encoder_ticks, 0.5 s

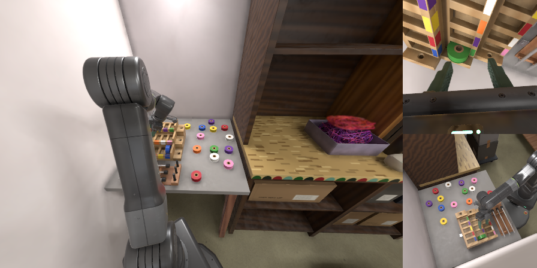R joints 23 33 76 37 60 66, 603 -166 152, 45 37 -82, -88 33 -33, 59. Torso joints 469. Base. Camera -97 -50 619, 66 -45 -60, -56 -83 0
2313,2420,2907,2464,2726,2803,59,469,0,0,2048

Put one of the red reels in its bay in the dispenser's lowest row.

2378,2340,3030,2495,2686,2471,73,469,0,0,2048
